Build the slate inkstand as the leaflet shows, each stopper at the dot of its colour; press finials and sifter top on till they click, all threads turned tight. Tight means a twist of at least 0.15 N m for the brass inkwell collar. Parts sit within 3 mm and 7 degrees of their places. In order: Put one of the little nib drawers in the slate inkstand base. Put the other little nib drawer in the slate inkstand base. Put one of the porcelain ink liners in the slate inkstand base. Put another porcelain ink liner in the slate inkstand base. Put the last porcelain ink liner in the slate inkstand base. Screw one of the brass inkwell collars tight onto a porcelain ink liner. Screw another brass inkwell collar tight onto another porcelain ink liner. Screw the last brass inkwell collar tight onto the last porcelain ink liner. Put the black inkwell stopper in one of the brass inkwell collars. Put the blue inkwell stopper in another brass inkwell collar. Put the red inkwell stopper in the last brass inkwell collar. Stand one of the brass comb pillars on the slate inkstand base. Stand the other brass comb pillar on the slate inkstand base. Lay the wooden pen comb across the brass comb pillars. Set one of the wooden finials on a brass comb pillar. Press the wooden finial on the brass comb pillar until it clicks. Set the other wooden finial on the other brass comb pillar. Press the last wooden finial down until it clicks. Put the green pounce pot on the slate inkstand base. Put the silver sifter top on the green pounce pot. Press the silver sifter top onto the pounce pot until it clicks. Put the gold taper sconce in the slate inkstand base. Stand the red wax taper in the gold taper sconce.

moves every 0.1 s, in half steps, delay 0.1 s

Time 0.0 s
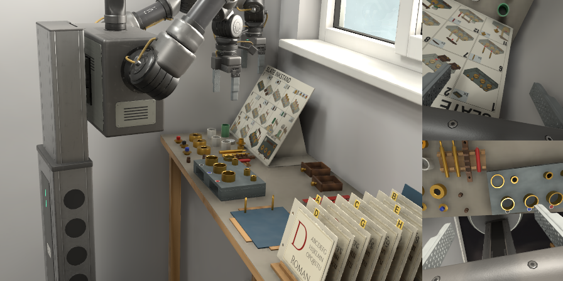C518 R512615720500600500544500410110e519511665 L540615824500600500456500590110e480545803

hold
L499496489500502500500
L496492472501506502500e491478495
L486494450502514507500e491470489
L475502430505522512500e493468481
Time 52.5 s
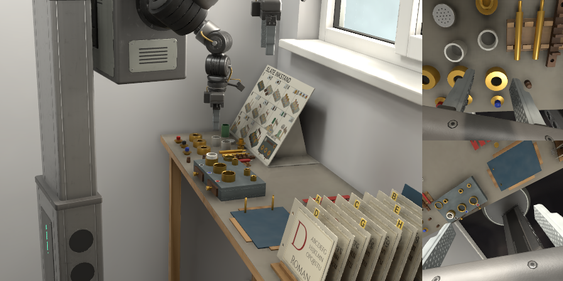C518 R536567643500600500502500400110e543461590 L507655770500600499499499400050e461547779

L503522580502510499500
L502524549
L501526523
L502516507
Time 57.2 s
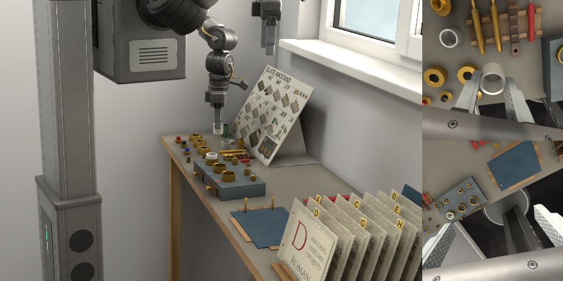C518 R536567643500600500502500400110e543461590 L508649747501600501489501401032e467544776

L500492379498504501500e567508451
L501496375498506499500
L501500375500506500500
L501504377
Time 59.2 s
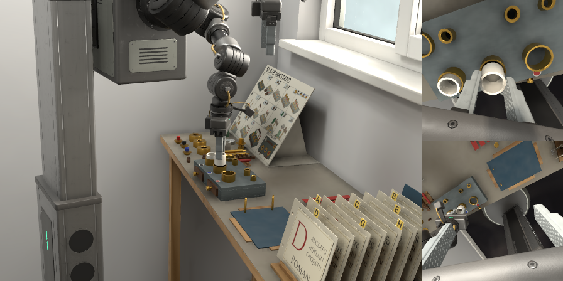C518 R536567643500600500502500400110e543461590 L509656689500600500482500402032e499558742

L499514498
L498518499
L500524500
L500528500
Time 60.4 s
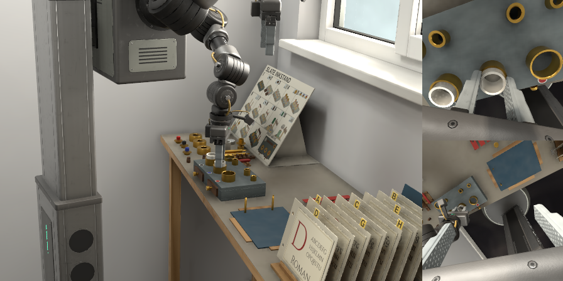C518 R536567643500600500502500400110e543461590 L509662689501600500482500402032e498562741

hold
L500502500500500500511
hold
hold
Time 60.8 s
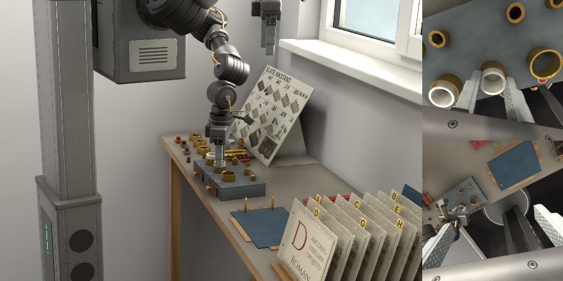C518 R536566643500600500502500400110e543461590 L509662689501600500482500402032e498562741

hold
L500496500
L499482502
L498468506
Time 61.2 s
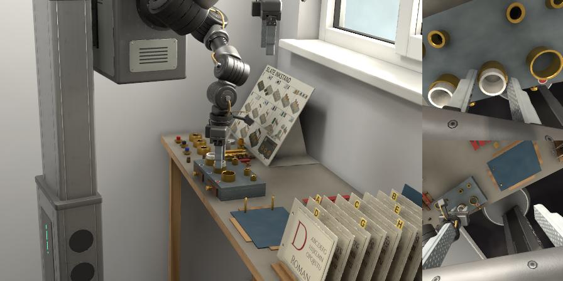C518 R536567643500600500502500400110e543461590 L509662689500600500482500402043e498562741

L502462521500502500500
L505466545499504502507
L506474577499508502500
L508482600500512500500
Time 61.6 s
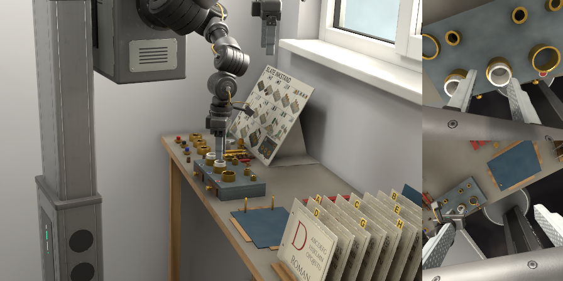C518 R536567643500600501502501400110e543461590 L509655693500600500481500402043e497557745

L509490611500516500500
L512494616500518500500
L511498618500518500500e446470561
L511502618500518500500
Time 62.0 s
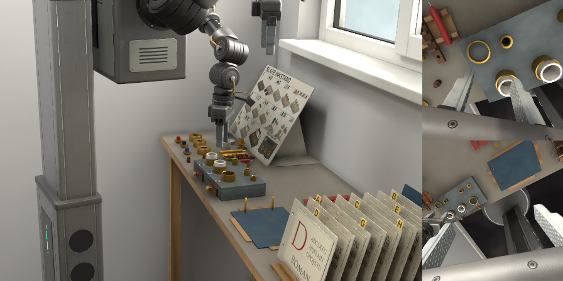C518 R536567644500600500502500400110e543461590 L511652715500600500471500404050e487550760

L510506615500520500500
L510508615500520500500
L512510616500520500500
L512512616501518498500
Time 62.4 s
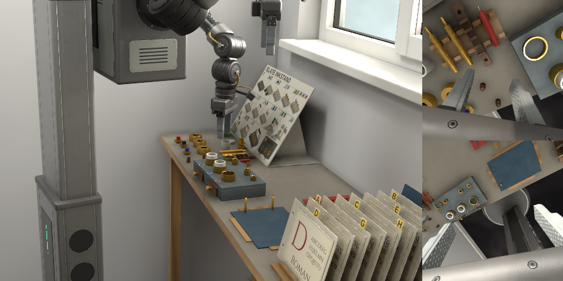C518 R536567643500600501502501400110e543461590 L513653739500600499458499409050e476546770

L511514610501516498500
L509516603502514501500e473514513
L508518586502510501500e484520506
L505522568500508500500e494520500
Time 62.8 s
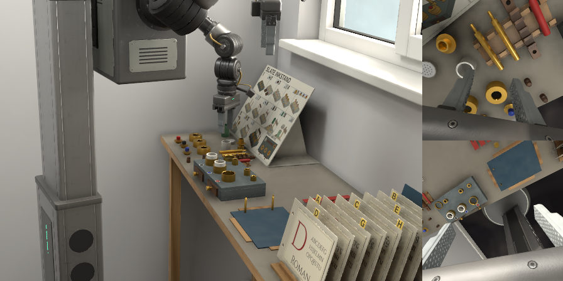C518 R536567643500600500502500400110e543461590 L515656762500600500447500415050e470547774

L506524543e504516495
L502524521e504512493
L501514504e506510495
L500504500
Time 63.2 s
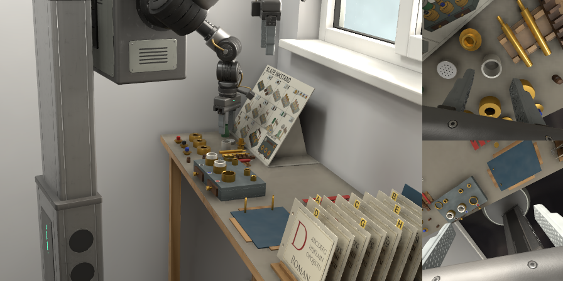C518 R536567643500600500502500400110e543461590 L516661772500600499444499417050e470550773

hold
hold
L500510500
L501520498
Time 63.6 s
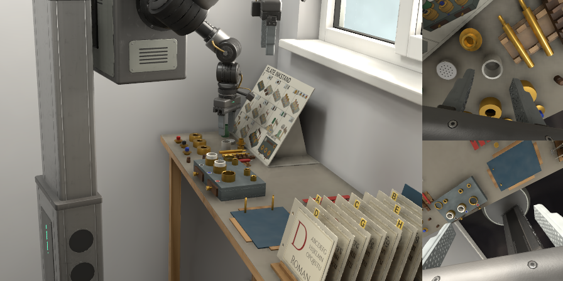C518 R536567643500600500502500400110e543461590 L516662772500600500445500417050e470551773

L501532498
L501536498
L500534500
L500528500
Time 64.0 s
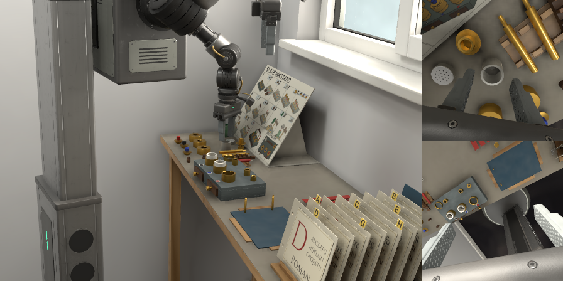C518 R536567643500600500502500400110e543461590 L516667772500600499444499417050e471555771

L500518500
L498512499
L500504500
hold
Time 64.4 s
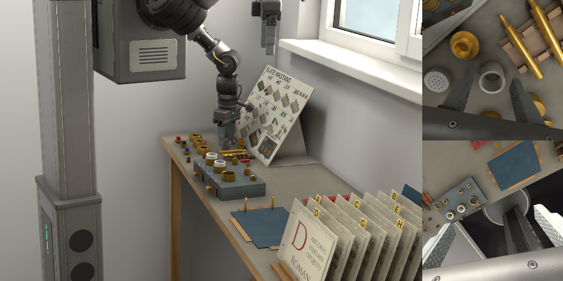C518 R536567643500600500502500400110e543461590 L516672772500600499445499417050e472558769

hold
L500500500500500500474
hold
hold
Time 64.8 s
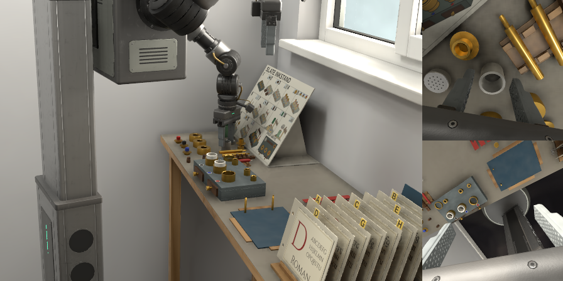C518 R536567643500600500502500400110e543461590 L516672772500600500445500417044e472559769

hold
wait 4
L501482498
L500462494
L500440477
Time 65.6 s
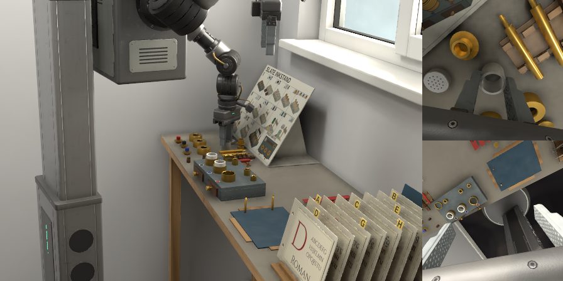C518 R536567643500600500502500400110e543461590 L516671772500600500445500417032e472558770

L497430453500502500500
L498430422
L497440399500504500500
L499454385499504502500
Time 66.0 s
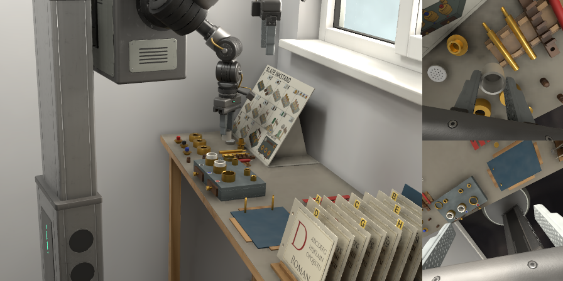C518 R536567643500600500502500400110e543461590 L516658763501600500444500417032e470549774

L498464379499504502500
L499476377499504502500e547490468
L497482376500504500500
L498486374500506500500
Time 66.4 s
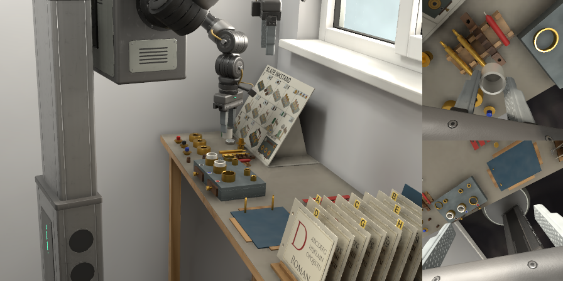C518 R536567643500600500502500400110e543461590 L516650739500600500441500419032e477545770

L497488376
L498492374499504502500
L496496374499504502500
L498500374500506500500
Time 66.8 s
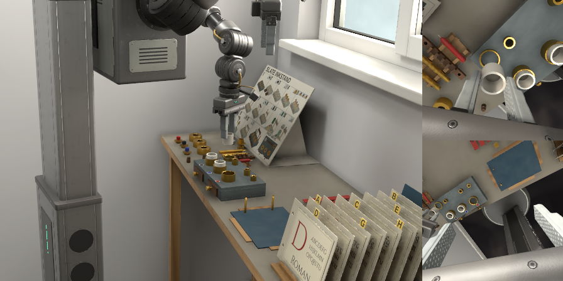C518 R536567643500600500502500400110e543461590 L515648713500600500439500421032e489547758

L498504374
L498508380498504499500e556516404
L497510391e546516407
L498512410500502500500e534518420
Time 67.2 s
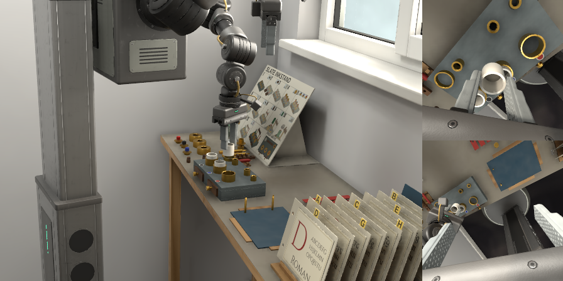C518 R536567643500600500502500400110e543461590 L515648688500600500436500423032e502551740

L498516429500502500500e521526435
L498522456
L499524481
L499516498
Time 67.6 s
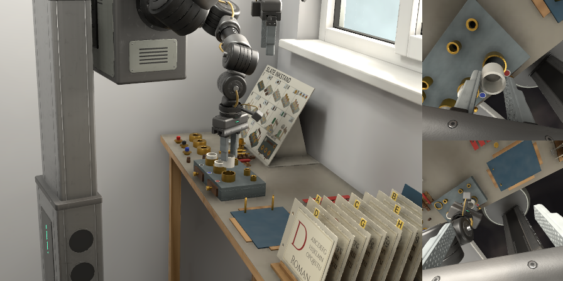C518 R536567643500600500502500400110e543461590 L515652672500600500435500424032e507556726

L499506502
hold
hold
L500502500
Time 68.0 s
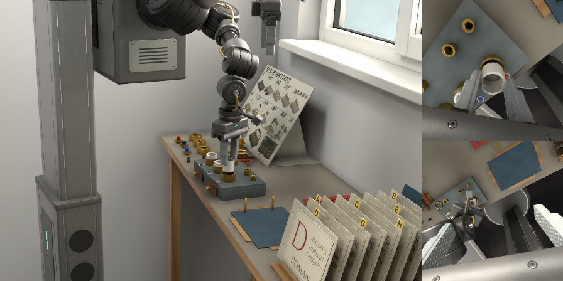C518 R536567643500600500502500400110e543461590 L515654672500600500435500424032e507557725

L500506500
L500510500
L500510500
L500510500
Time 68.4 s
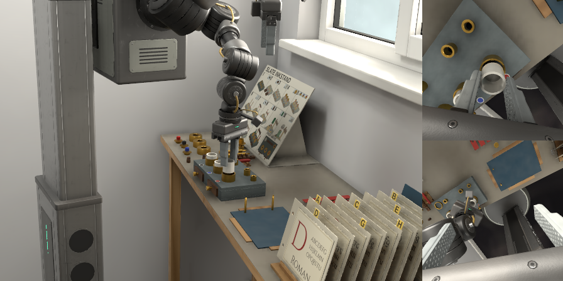C518 R536567643500600500502500400110e543461590 L515655672500600500435500424032e507558725

L500510500
L500514500
L500520500
L498526499
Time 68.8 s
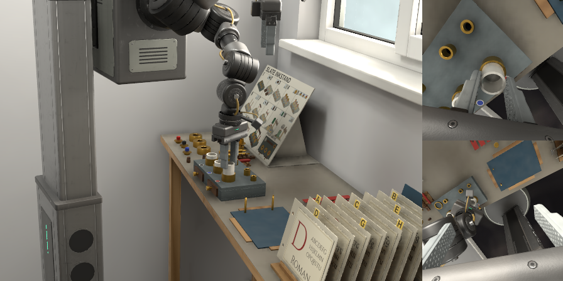C518 R536566643500600501502501400110e543461590 L515657672500600500435500424032e506560725

L499530502
L499534502
L499532502
L498526501
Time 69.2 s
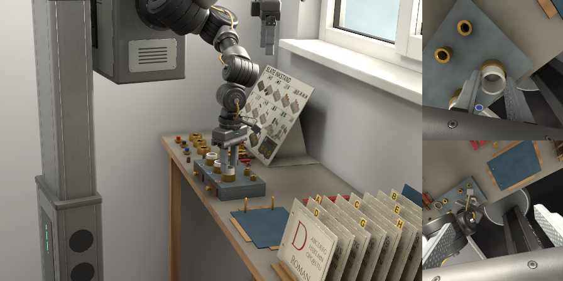C518 R536567643500600501502501400110e543461590 L515660672500600500435500424032e506562724

hold
L498510501
L498504501
hold
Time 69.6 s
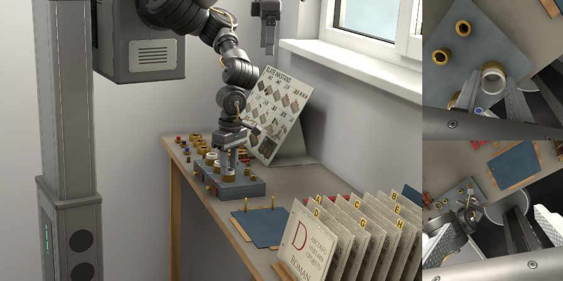C518 R536567643500600500502500400110e543461590 L515661672500600500435500424032e505563724

hold
hold
L498502501500500500511
hold
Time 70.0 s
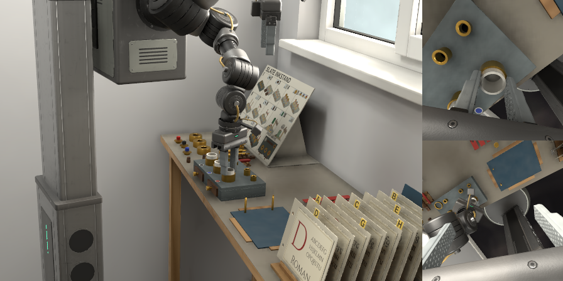C518 R536566643500600500502500400110e543461590 L515661672500600500435500424032e505563724

hold
hold
L499498502
L499484502
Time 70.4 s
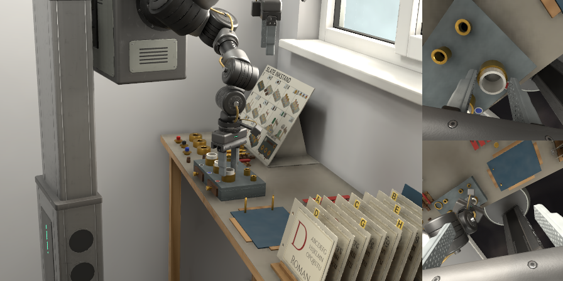C518 R536567643500600500502500400110e543461590 L515662672500600500435500424043e505563724

L501470504500496500500
L498466522500488500500
L491472545499478502521
L485478571500464500500
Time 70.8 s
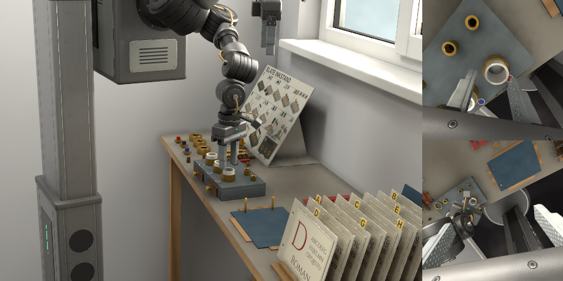C518 R536567643500600501502501400110e543461590 L514656675500600500440500420043e505560727

L481486584500456500500
L480492590500448500500
L482496589500444500500
L483498587500442500500
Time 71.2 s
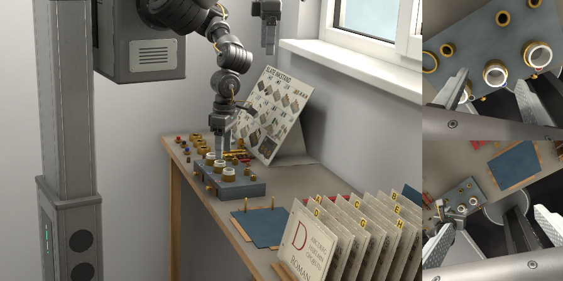C518 R536567643500600500502500400110e543461590 L511653692500600500469500405064e498558742

L484500583500440500500e449492568
L483500580500438500500
L483502578500438500500
L484502577500438500500
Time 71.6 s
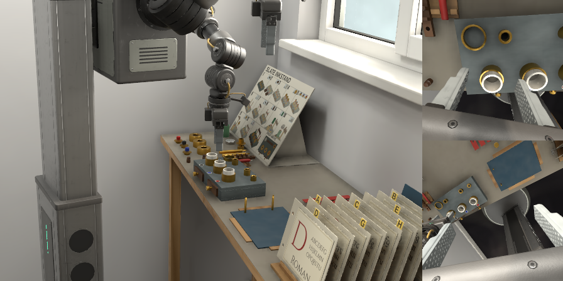C518 R536567643500600501502501400110e543461590 L507653709501600500512500401064e487556757

L486502577500436500500
L486504575500436500500
L485504573499436502500
L485504571500436500500
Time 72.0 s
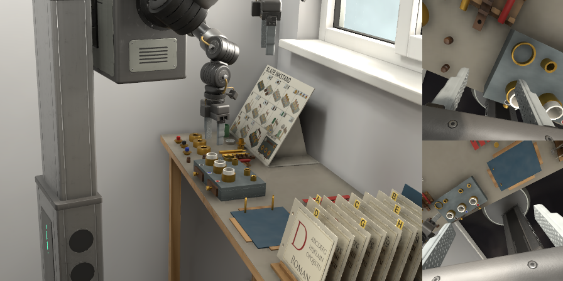C518 R536567643500600500502500400110e543461590 L504654724500600500554500416064e475556768

L485504573500436500500
L485506573500436500500e452494530
L485504573500436500500
L487504571502436501500
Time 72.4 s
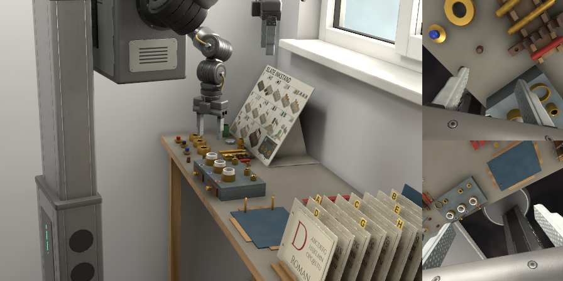C518 R536567643500600500502500400110e543461590 L501655739500600500586500450064e464556775

L485506571500436500500
L485506573500436500500
L484508575500436500500
L486506577500436500500
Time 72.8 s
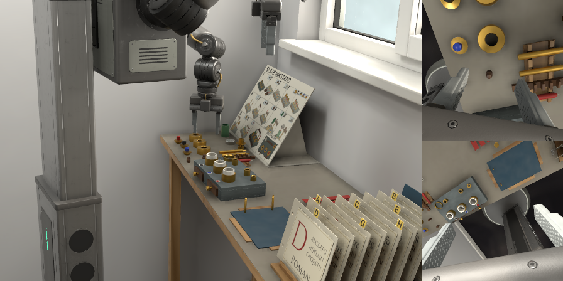C518 R536567643500600501502501400110e543461590 L498656754500600500600500493064e454556780

L484508577500438500500
L483508578502440501500
L483510580502440501500
L484510583500442500500e475496507
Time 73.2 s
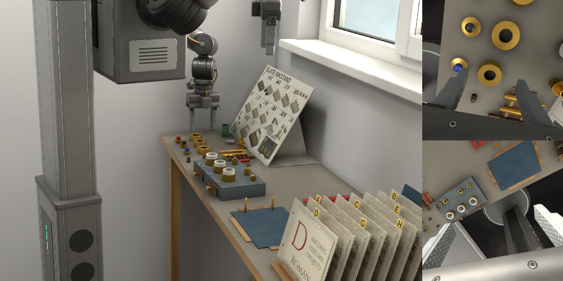C518 R536567643500600500502500400110e543461590 L494658771500600500593500537064e445556783

L483512585500442500500
L483512587500446500500
L482516582500452500500
L484516575502462499500
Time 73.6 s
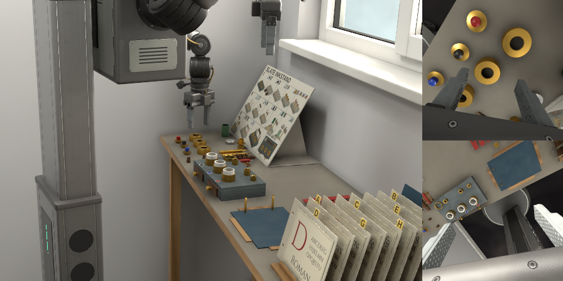C518 R536567643500600500502500400110e543461590 L491661788500600499571501571064e441556784

L488518561502472499500
L492520539500482500500
L498520520500490500500
L500514506
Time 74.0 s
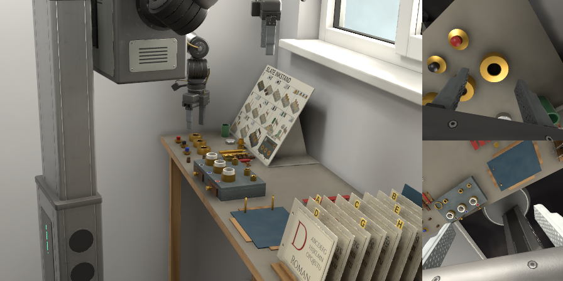C518 R536567643500600500502500400110e543461590 L488665799500600499556500583064e441559783

hold
hold
hold
L501508498
L501520498500498500500
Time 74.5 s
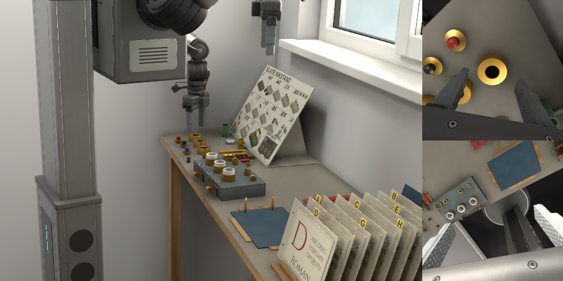C518 R536567643500600500502500400110e543461590 L488666800500600500556500583064e442560782

L501532498
L500536500
L501534498
L500528500
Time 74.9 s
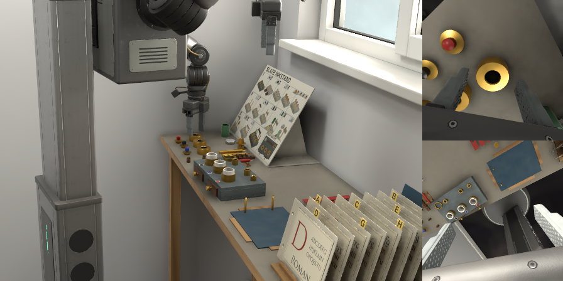C518 R536567643500600500502500400110e543461590 L488672799500600500555500583064e444564780

L498518499
L500510500
hold
L500502500
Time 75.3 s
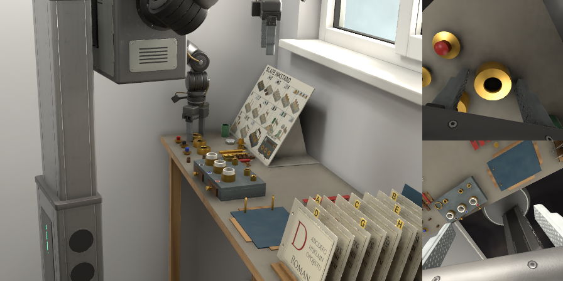C518 R536567643500600500502500400110e543461590 L489676799500600500555500583064e446567779

hold
L500500500500500500494
hold
hold
L500500500500500500494
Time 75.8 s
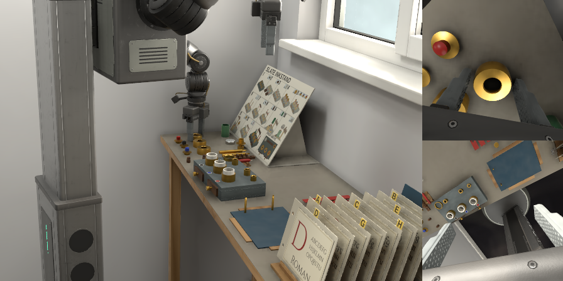C518 R536567643500600500502500400110e543461590 L489676799500600500555500583058e446567779

hold
L498500499500500500494
hold
L500500500500500500494
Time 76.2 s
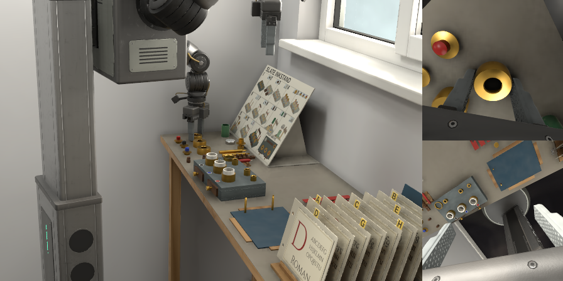C518 R536567643500600500502500400110e543461590 L489676799500600500555500583048e446567779

hold
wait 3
L501480498
L499460496
L502434486500498500500
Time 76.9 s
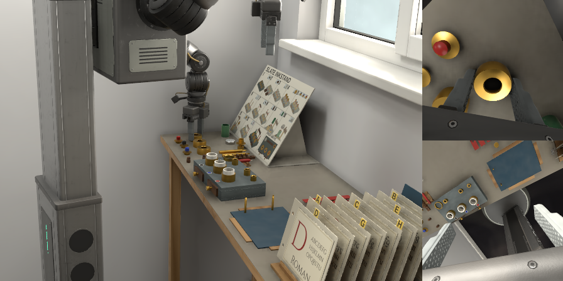C518 R536567643500600500502500400110e543461590 L489675799500600500555500583048e446567779

L504418472e472446525
L508412444500498500500e472446523
L509418419499496502500e478456517
L515432398499494502500e491474508
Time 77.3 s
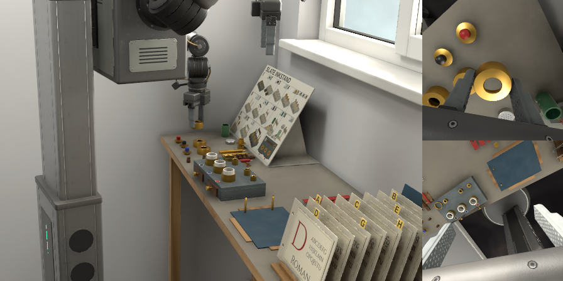C518 R536567643500600500502500400110e543461590 L489660794500600500554500584048e439557784

L516448388e506486502
L519464380498496499500e522496496
L519474378498494499500e538504490
L518482376498494501500e556498485
